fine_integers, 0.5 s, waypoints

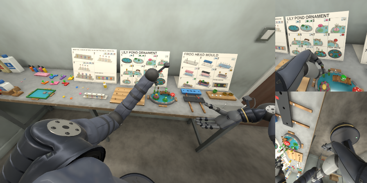R 557 -61 129, -21 98 -4, -9 -6 -99, 96, tips 15 -12 123, 21 106 124, 4 106 125, -13 107 122, -28 104 102. L 653 260 122, 43 -26 -86, -52 -85 0, 0, tips 15 -37 125, 16 -58 126, 6 -45 64, -10 -42 58, -22 -41 52. Base. Head 35 42. Camera 119 48 547, 61 43 -67, 57 -82 0
55662,-6145,12910,-16134,-891,2414,9600,1494,-1206,12305,2111,10567,12423,395,10634,12532,-1254,10670,12162,-2816,10436,10222,65270,26027,12162,27979,-7890,7558,0,1457,-3748,12504,1571,-5803,12599,642,-4485,6443,-1040,-4169,5799,-2172,-4150,5233,0,0,0,6112,7337

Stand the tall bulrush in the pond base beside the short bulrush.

55660,-6160,12920,-16135,-892,2412,9600,1492,-1200,12307,2112,10562,12425,393,10631,12533,-1256,10666,12164,-2816,10434,10224,65201,25938,11367,27912,-7912,7843,47,1510,-4606,12195,1696,-4937,12298,639,-4478,6420,-1057,-4185,5790,-2122,-4100,5249,-1,2,-2,6108,7337
